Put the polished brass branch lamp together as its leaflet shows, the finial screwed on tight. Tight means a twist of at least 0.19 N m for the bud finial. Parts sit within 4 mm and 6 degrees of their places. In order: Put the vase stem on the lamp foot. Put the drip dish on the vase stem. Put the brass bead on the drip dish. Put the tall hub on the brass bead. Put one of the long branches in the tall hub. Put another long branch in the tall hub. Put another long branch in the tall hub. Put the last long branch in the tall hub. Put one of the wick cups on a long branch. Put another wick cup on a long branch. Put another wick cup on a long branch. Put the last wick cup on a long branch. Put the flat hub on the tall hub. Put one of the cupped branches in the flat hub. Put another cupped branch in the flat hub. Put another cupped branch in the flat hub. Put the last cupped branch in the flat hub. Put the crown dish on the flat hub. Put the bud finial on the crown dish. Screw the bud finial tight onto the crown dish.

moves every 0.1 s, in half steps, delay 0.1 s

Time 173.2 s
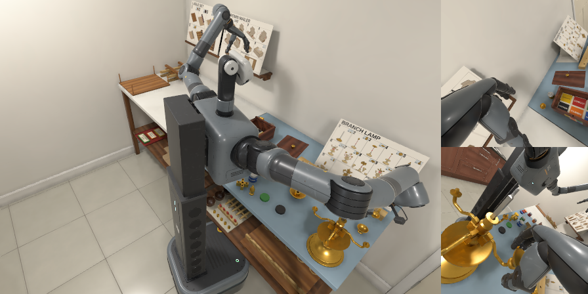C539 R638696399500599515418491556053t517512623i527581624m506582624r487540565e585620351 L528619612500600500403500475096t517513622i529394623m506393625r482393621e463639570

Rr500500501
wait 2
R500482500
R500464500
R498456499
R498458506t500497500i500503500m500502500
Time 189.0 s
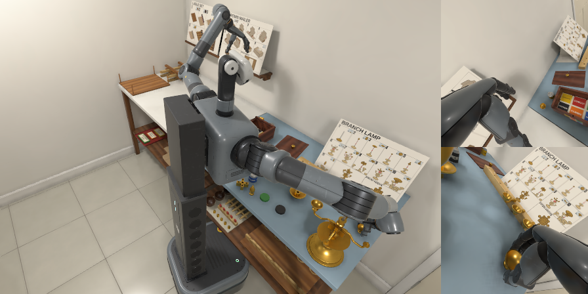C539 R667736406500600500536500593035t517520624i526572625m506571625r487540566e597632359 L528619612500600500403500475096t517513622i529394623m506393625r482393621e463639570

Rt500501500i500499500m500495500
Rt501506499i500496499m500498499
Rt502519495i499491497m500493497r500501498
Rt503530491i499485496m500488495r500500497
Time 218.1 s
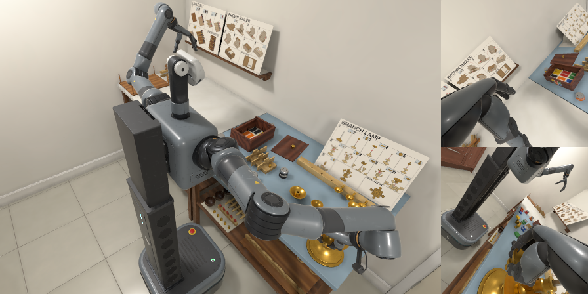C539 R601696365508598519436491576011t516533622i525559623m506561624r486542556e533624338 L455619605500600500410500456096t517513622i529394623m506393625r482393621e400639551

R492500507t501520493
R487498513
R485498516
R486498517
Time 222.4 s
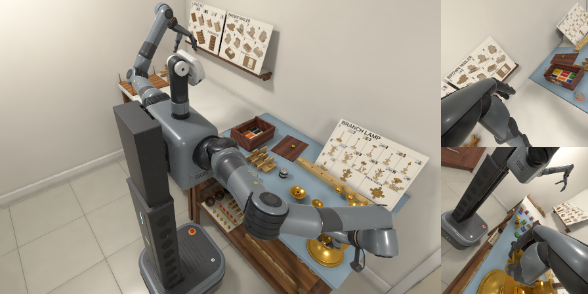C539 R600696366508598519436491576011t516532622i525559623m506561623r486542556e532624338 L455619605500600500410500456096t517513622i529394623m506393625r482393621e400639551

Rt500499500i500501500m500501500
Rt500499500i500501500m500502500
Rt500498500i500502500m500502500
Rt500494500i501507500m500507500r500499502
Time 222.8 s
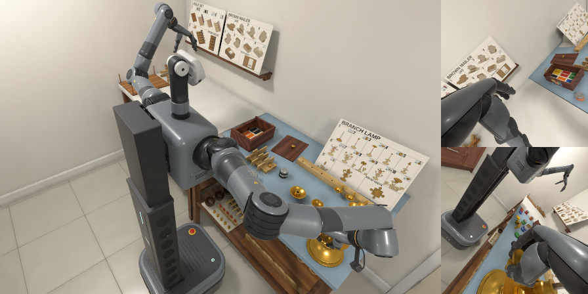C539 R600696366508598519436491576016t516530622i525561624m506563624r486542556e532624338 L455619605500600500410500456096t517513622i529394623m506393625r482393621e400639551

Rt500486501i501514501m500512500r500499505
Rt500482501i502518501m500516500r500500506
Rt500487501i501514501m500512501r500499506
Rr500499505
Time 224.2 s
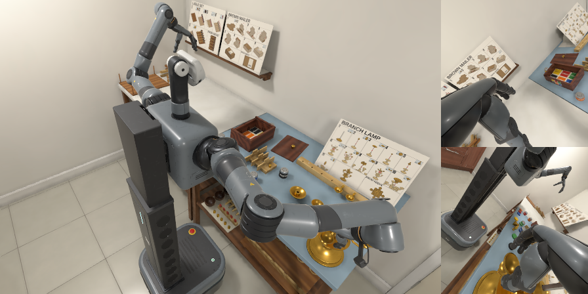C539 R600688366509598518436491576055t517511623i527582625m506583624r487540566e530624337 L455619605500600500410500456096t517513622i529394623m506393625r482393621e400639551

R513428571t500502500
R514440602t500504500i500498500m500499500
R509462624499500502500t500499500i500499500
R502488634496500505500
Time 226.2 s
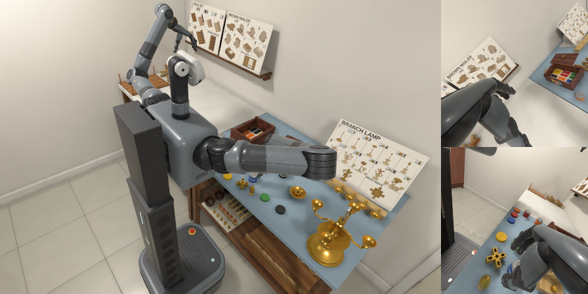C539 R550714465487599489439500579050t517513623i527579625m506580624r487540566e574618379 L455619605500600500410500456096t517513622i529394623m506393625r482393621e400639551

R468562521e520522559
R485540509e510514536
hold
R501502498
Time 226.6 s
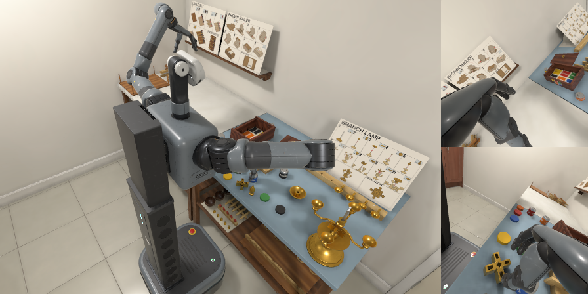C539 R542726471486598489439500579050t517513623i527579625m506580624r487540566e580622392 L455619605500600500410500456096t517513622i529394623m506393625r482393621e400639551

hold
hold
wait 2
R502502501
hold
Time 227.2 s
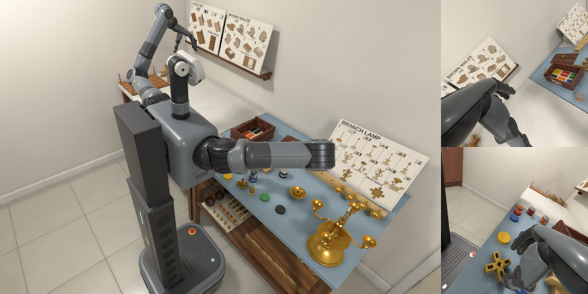C539 R542726471487599490439500579050t517513623i527579625m506580624r487540566e579621392 L455619605500600500410500456096t517513622i529394623m506393625r482393621e400639551

hold
hold
R489516491
R480530484499502502500
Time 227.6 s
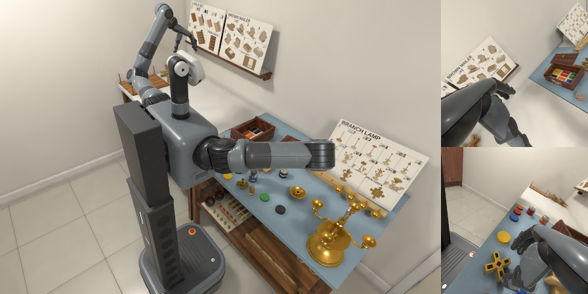C539 R542727471487599490439500579050t517513623i527579625m506580624r487540566e580622393 L455619605500600500410500456096t517513622i529394623m506393625r482393621e400639551

R478534485
R486532492500502500500
R494530495
R498526499
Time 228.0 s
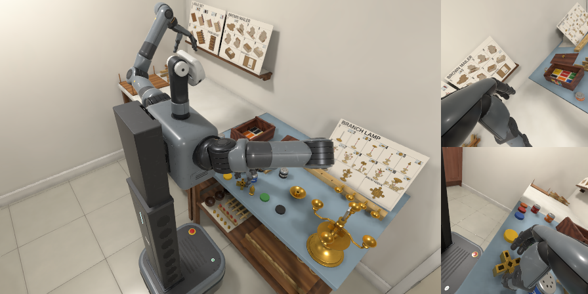C539 R538733469486598489440500580050t517513623i527579625m506580624r487540566e581623396 L455619605500600500410500456096t517513622i529394623m506393625r482393621e400639551

hold
R501504498
hold
Rt500506500i499494500m500495500
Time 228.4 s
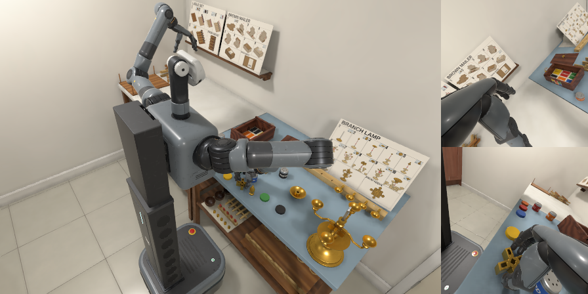C539 R538737468486598490440500580050t517513623i527579625m506580624r487540566e581625398 L455619605500600500410500456096t517513622i529394623m506393625r482393621e400639551

Rt500511500i499489500m500489500
Rt500512500i499488500m500488500
Rt500510500i499488500m500488500
R500500500t500503499i500497499m500498499
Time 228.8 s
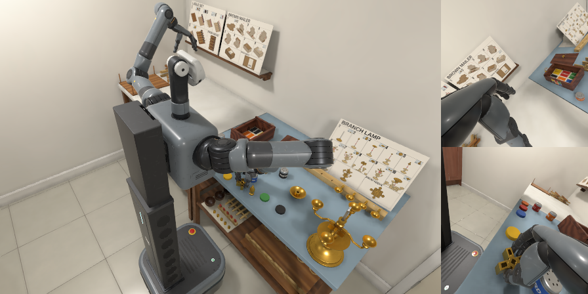C539 R538737468486598490440500580033t517521624i526570625m506572625r487540566e581625398 L455619605500600500410500456096t517513622i529394623m506393625r482393621e400639551

Rt501517495i499493497m500494496r500500498
Rt503529491i499488496m500489495r500500497
Rt502523494i499490498m500491497r500500497
Rt502523494i499488497m500488497r500500497
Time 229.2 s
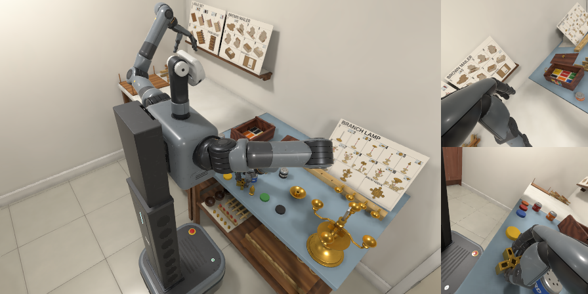C539 R538737468486598490440500580030t517523623i525569624m506570624r487540564e581625398 L455619605500600500410500456096t517513622i529394623m506393625r482393621e400639551

Rt502522494r500500497
Rr500500497
hold
Rm500489496r500501497
R500490500
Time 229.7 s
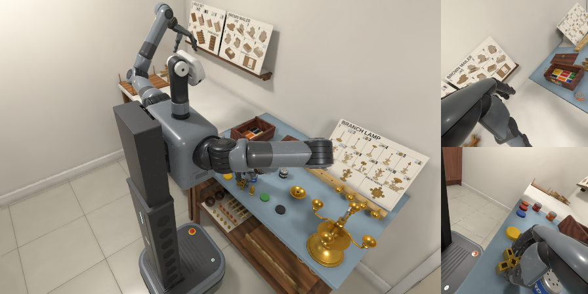C539 R538737468486598490440500580030t517523623i525568625m506570625r487540560e581625398 L455619605500600500410500456096t517513622i529394623m506393625r482393621e400639551

R500474500e495482493
R500462500t503525493i499488497m500488496r500501498
R500456500t503528491i499486496m500487495
R506442505500498500500t504531489i499484495m500485494r500501499
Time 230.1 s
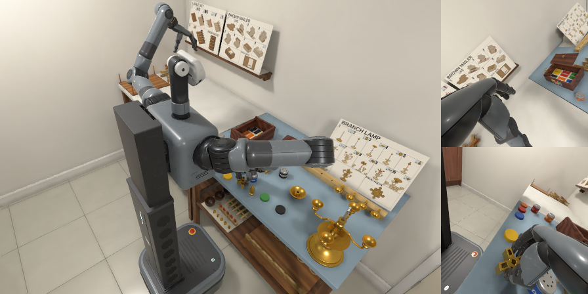C539 R538734468486598490440500580030t517523623i525568625m506570625r487541558e580622396 L455619605500600500410500456096t517513622i529394623m506393625r482393621e400639551

R519416515500494500500t504532489m500484494
R538398522500492500500e484476459
R558394530499490502500e487478477
R571394526499490502500e488480483
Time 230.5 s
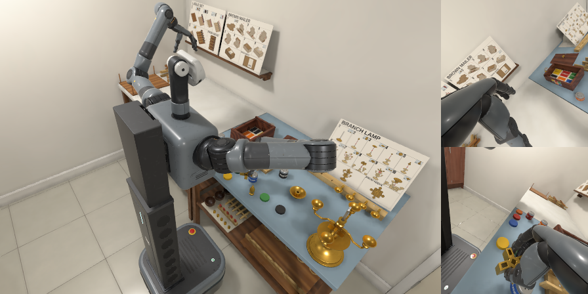C539 R542716471487599490438500578029t517523623i525568624m506570625r486543557e577618387 L455619605500600500410500456096t517513622i529394623m506393625r482393621e400639551

R579396509499490502500
R582398486499488502500
R583402466499488502500
R581404455500490500500
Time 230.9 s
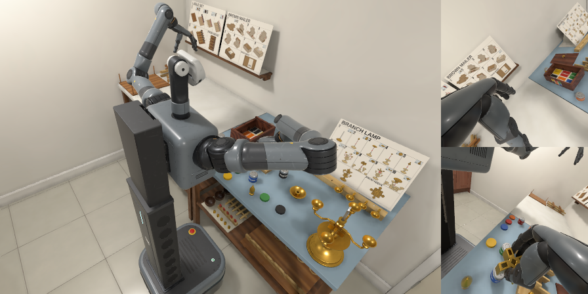C539 R559695472487598488432500573029t517523623i525568624m506569625r486543557e574614381 L455619605500600500410500456096t517513622i529394623m506393625r482393621e400639551

R579406445498490499500
R578410439497488500500e481486472
R578416434497488500500e483486479
R577420428497490500500
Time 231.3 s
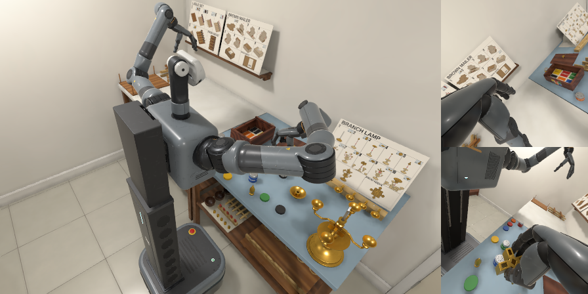C539 R576675461488598487426500567029t517523623i525568624m506569625r486543557e569612373 L455619605500600500410500456096t517513622i529394623m506393625r482393621e400639551

R577426418497490500500
R572440412497490500500
R565456408499490502500
R554470415497492500500
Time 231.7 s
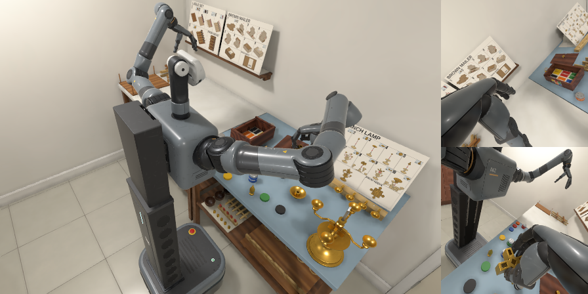C539 R590661446489598486422500562029t517523623i525568624m506569625r486543557e566611368 L455619605500600500410500456096t517513622i529394623m506393625r482393621e400639551

R542484427498492499500
R527494450
R511498476497498500500
hold
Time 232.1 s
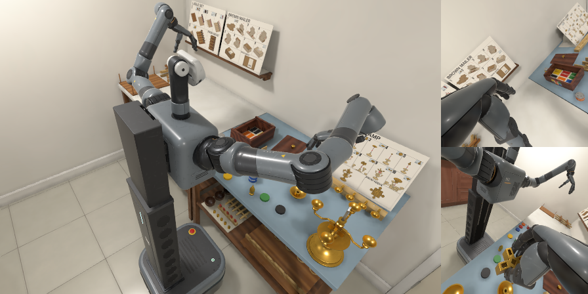C539 R600656429490598485418500557029t517523623i525568624m506569625r486543557e564613364 L455619605500600500410500456096t517513622i529394623m506393625r482393621e400639551

hold
hold
hold
hold
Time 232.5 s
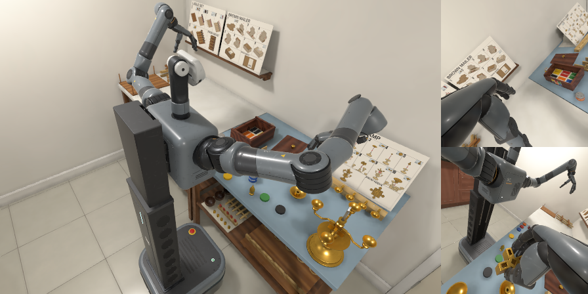C539 R601656427489598484418500557029t517523623i525568624m506569625r486543557e564613365 L455619605500600500410500456096t517513622i529394623m506393625r482393621e400639551

hold
R500496500
hold
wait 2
B504500495
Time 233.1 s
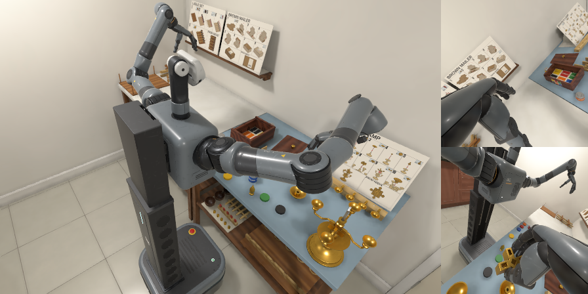C539 R601655427489598484418500557029t517523623i525568624m506569625r486543557e564613365 L455619605500600500410500456096t517513622i529394623m506393625r482393621e400639551

B515500483
B530499466
R508504503 L512504507 B544498448
R513506503 L519504508 B553497437
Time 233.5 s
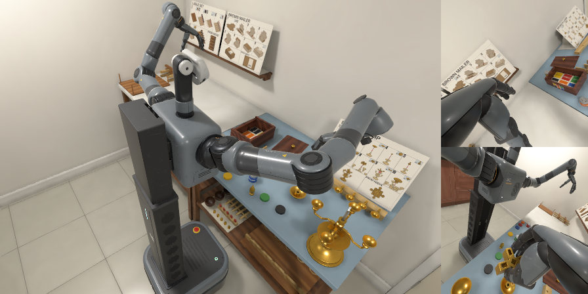C539 R605655424489598485421501561029t517523623i525568624m506569625r486543557e567613365 L470619610501600500408501461096t517513622i529394623m506393625r482393621e409639557

B556496435
L504498495 B553496439
B544497450
B531498467
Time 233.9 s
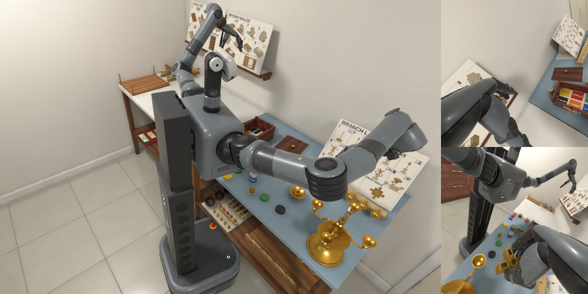C539 R623656410486598487434500575029t517523623i525568624m506569625r486543557e571613359 L525619618499600500402499479096t517513622i529394623m506393625r482393621e452639577

L486498499 B515499485
R490492503 L484498500
hold
L490498500
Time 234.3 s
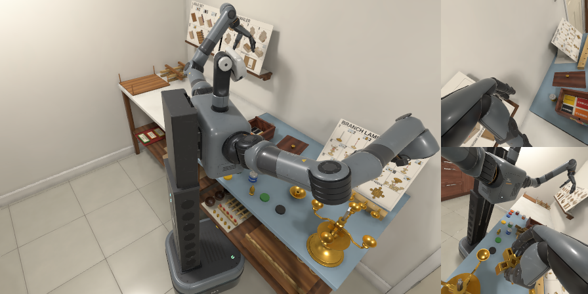C539 R625656406485598488437500578029t517523623i525568624m506569625r486543557e573613356 L536619618500600500401499483096t517513622i529394623m506393625r482393621e468639582

hold
hold
hold
hold
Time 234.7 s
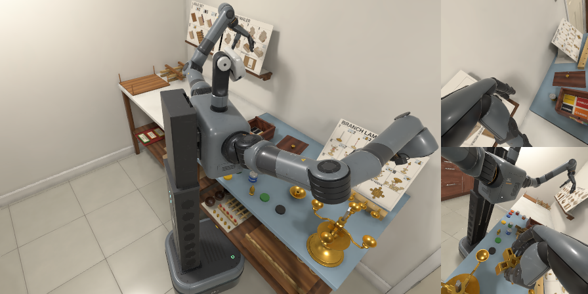C539 R626656407485598488437500578029t517523623i525568624m506569625r486543557e573613357 L535619618500600500401500483096t517513622i529394623m506393625r482393621e467639582

hold
hold
R507504462500498500500
R513512426500494500500
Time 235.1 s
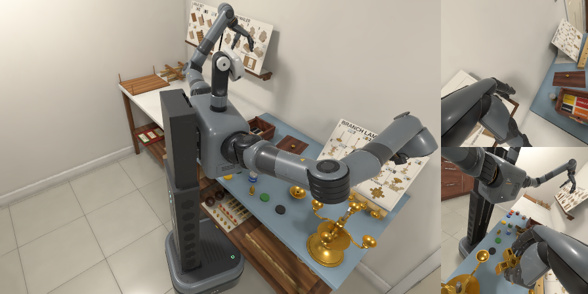C539 R625655406486598488437500577029t517523623i525568624m506569625r486543557e573613357 L535619618500600500401500483096t517513622i529394623m506393625r482393621e467639582

R509530423500494500500t505532488
R506544441
R502530468498498499500
R501508493498498499500
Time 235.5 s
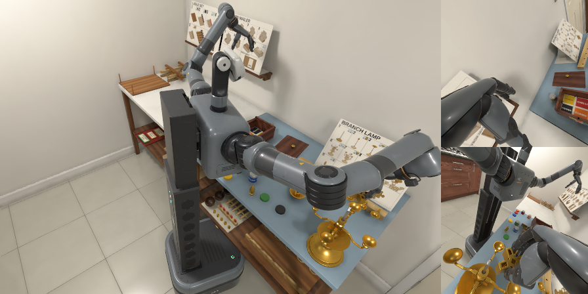C539 R627663391486598487435500576029t517524623i525568624m506569625r486543557e571615354 L535619618500600500401500483096t517513622i529394623m506393625r482393621e467639582

hold
hold
R498498499
hold
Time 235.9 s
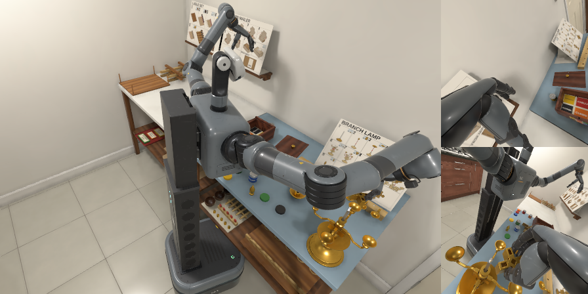C539 R627663391486598487434501575029t517524623i525568624m506569625r486543557e570615354 L535619618500600500401500483096t517513622i529394623m506393625r482393621e467639582

R491500493
R476502481499498502500
R465502473
R464502469498498503500
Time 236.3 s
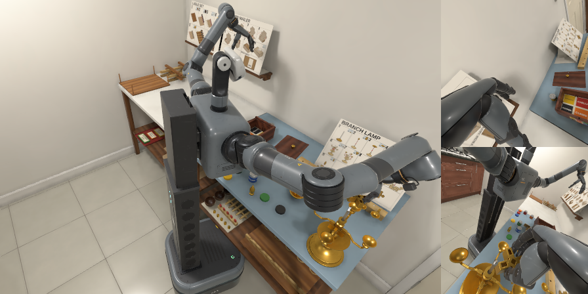C539 R625664389486598486433501575029t517524623i525568624m506569625r486543557e568615352 L535619618500600500401500483096t517513622i529394623m506393625r482393621e467639582

R471502475
R487502490499498502500
R498500499
hold
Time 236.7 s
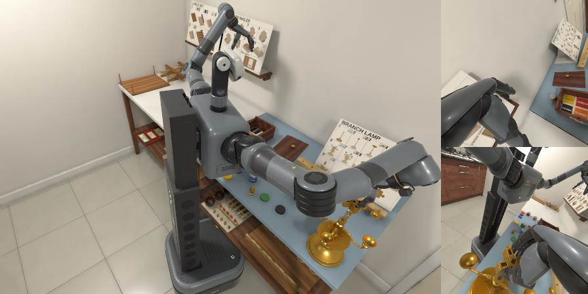C539 R619664384485598485432501574029t518524623i525568624m506569625r486543557e563616349 L535619618500600500401500483096t517513622i529394623m506393625r482393621e467639582

hold
hold
hold
R499502502
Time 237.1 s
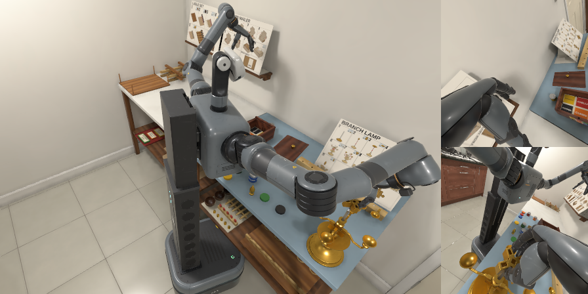C539 R619664384485598485432501574029t518524623i525568624m506569625r486543557e563616350 L535619618500600500401500483096t517513622i529394623m506393625r482393621e467639582

R499506502
R500510500
R500510500t503531489m500484493
R500510500
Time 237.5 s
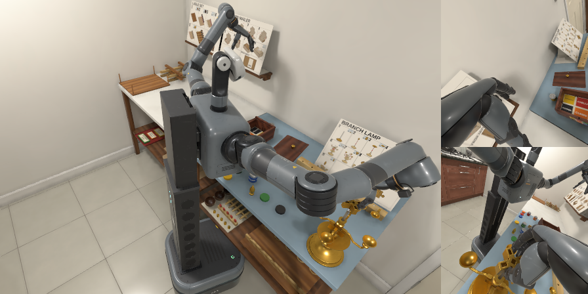C539 R619666384485598485432501574029t517524623i525568624m506569625r486543557e563616350 L535619618500600500401500483096t517513622i529394623m506393625r482393621e467639582

R500508500
R500508500
R499508502
R497510500
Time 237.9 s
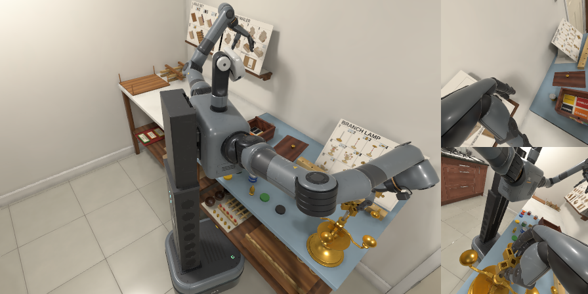C539 R619669384485598485432501574029t517524623i525568624m506569624r486543557e564616350 L535619618500600500401500483096t517513622i529394623m506393625r482393621e467639582

R498508499
R500504500
hold
hold
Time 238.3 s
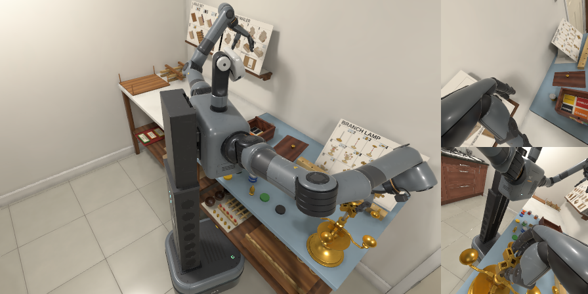C539 R619671384485598485432501574029t517524623i525568624m506569624r486543557e564616349 L535619618500600500401500483096t517513622i529394623m506393625r482393621e467639582

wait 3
R499496502
hold
hold
R500502500
R500526500
R500550500500498500500
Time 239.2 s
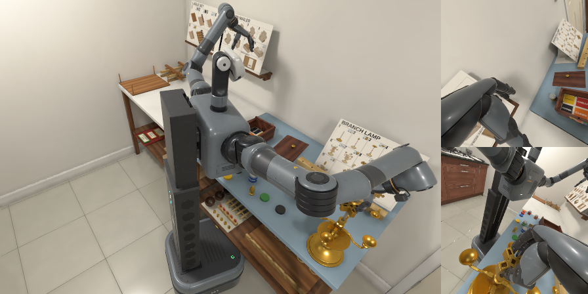C539 R619671385485598485432501574029t517524623i525568624m506569624r486543557e564616349 L535619618500600500401500483096t517513622i529394623m506393625r482393621e467639582

R500558500
R500550500500498500500
R500534500501498498500
R500518500
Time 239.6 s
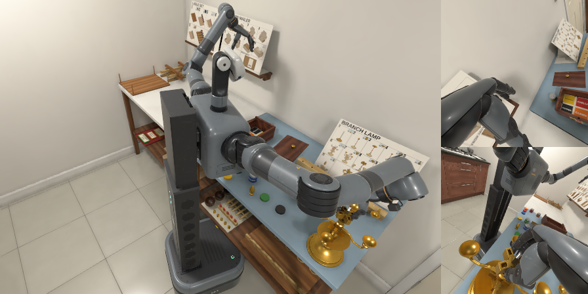C539 R619682384484598485431500573029t517524623i525568624m506569624r486543557e565618350 L535619618500600500401500483096t517513622i529394623m506393625r482393621e467639582

hold
R500500500
hold
hold
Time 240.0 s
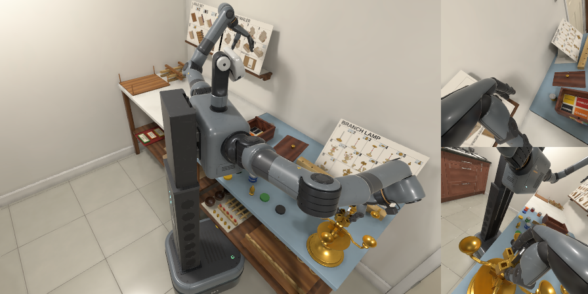C539 R619685384485598485431500572029t517523623i525568624m506569624r486543557e566618350 L535619618500600500401500483096t517513622i529394623m506393625r482393621e467639582

R500500500t502516496i500492498m500492497
Rt501500500i500499500m500499500
Rt500499500i500501500m500501500
Rt500499500i500502500m500501500
Rt500499500i500502500m500502500
Rt500498500i500503500m500502500
Rt500492500i501508500m500508500r500499504
Ri501509500m500509500r500498506
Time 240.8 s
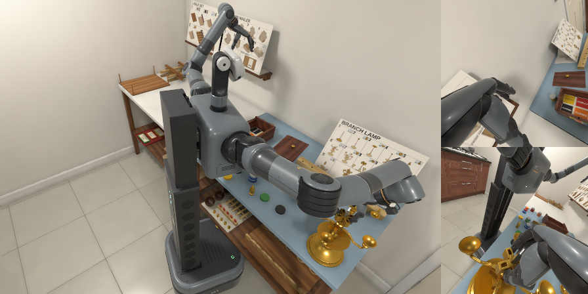C539 R619685384485598485431500572036t517520623i526572625m506573625r486543557e566618350 L535619618500600500401500483096t517513622i529394623m506393625r482393621e467639582

Rt499497500i500505500m500505500r500498507
Ri500501500m500499500r500499505
Ri500499500r500500504
Rt500501500
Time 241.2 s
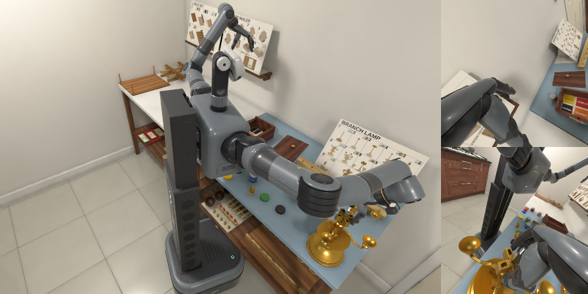C539 R619685384485598485431500572049t517514623i526579625m506580625r487540564e566618350 L535619618500600500401500483096t517513622i529394623m506393625r482393621e467639582

hold
hold
R500472500
R502442504
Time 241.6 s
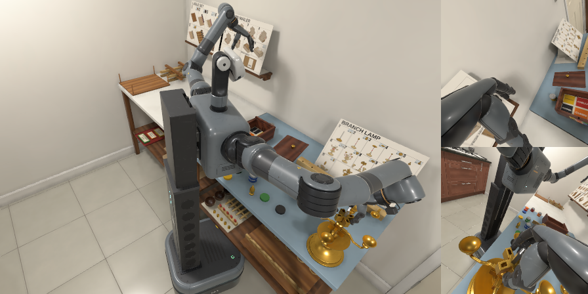C539 R619685384485598485431500572047t517515623i526578625m506578625r487541566e566618350 L535619618500600500401500483096t517513622i529394623m506393625r482393621e467639582

R512420514
R521416524
R518446519
hold
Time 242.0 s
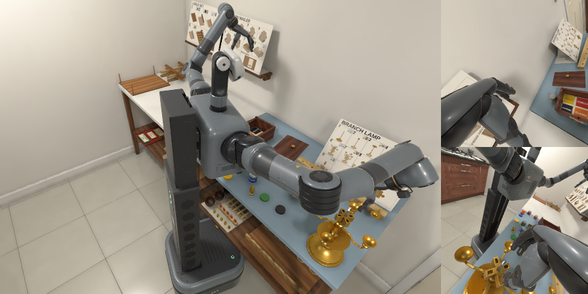C539 R622668388486598486431501572047t517515623i526578625m506578625r487541566e567616351 L535619618500600500401500483096t517513622i529394623m506393625r482393621e467639582

R501500498
hold
hold
hold
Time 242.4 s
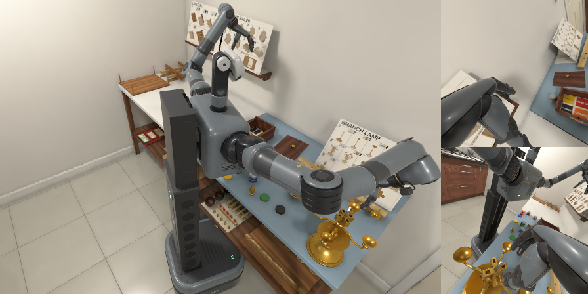C539 R623667388485598485431500572047t517515623i526578625m506578625r487541566e568616352 L535619618500600500401500483096t517513622i529394623m506393625r482393621e467639582

Ri500501500
Rt500494501i501508501m500490495
Rt500484501i502517501m500475480
Rt501478499i502519500m500469462
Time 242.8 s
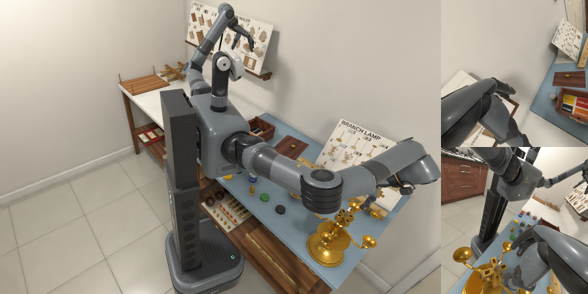C539 R623667388485598485431501572049t516511624i527584626m506571621r487541566e568616352 L535619618500600500401500483096t517513622i529394623m506393625r482393621e467639582

Rt501479497i502517498m500481463
Ri501510498m500492476
Rm500499489
Rm500499494
